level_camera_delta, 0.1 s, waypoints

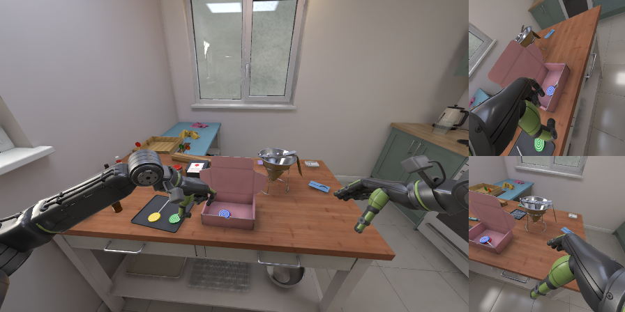R 300 328 316, -50 87 7, 15 0 99, 96, tips 15 -12 123, 21 106 124, 4 106 125, -13 107 122, -28 104 102. L -109 389 368, 0 100 0, -74 0 -68, 35, tips 15 -13 110, 15 -81 111, 6 -44 74, -10 -40 66, -21 -39 60. Base. Camera 520, 0 47 88, 100 0 0

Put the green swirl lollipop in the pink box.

R499500500t500500500i500500500r500500500l500500500 L484508511500500500499t500501501i500500500m500500500r500501499l501500499 B500499500
